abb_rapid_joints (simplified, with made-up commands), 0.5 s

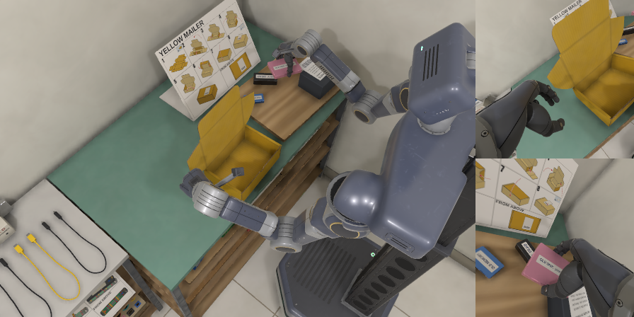R joints 32 37 -30 86 -1 -87 32, 578 -344 910, 0 0 -100, 83 -56 0, 74, tips 15 5 125, 24 93 126, 7 94 125, -10 43 56, -22 42 51. L joints 14 28 16 107 29 -108 -26, 473 267 963, 0 -21 -98, -96 26 -6, 36, tips 15 -21 124, 23 -72 125, 6 -72 125, -10 -40 66, -22 -40 59. Torso joints 590. Base. Camera 58 666 2039, 31 -43 -85, -81 -59 0
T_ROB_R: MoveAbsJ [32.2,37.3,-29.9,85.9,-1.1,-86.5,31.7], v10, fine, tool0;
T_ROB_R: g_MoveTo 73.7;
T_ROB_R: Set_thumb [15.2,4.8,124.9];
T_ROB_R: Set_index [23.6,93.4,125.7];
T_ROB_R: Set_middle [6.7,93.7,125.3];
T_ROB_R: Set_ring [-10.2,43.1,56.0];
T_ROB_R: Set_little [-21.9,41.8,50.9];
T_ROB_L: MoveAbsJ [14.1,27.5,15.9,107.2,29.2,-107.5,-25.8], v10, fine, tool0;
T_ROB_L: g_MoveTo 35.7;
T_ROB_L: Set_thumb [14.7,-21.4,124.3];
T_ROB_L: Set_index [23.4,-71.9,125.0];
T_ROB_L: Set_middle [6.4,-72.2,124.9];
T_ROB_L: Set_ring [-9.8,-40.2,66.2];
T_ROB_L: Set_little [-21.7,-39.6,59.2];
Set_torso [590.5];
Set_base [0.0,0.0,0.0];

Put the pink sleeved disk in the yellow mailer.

T_ROB_R: MoveAbsJ [37.4,26.8,-34.1,102.8,16.9,-87.0,1.5], v300, fine, tool0;
T_ROB_R: g_MoveTo 58.8;
T_ROB_R: Set_thumb [17.3,38.8,119.9];
T_ROB_R: Set_index [21.7,74.4,125.7];
T_ROB_R: Set_middle [6.6,77.8,124.3];
T_ROB_R: Set_ring [-10.4,43.4,55.8];
T_ROB_R: Set_little [-21.4,41.3,51.6];
T_ROB_L: MoveAbsJ [14.1,27.6,15.9,107.1,29.2,-107.6,-25.8], v10, fine, tool0;
T_ROB_L: Set_thumb [15.0,-22.3,124.5];
T_ROB_L: Set_index [23.4,-71.3,125.0];
T_ROB_L: Set_middle [6.3,-71.6,124.9];
T_ROB_L: Set_ring [-9.8,-40.2,66.3];
T_ROB_L: Set_little [-21.6,-39.6,59.3];
Set_base [-0.2,0.3,0.0];
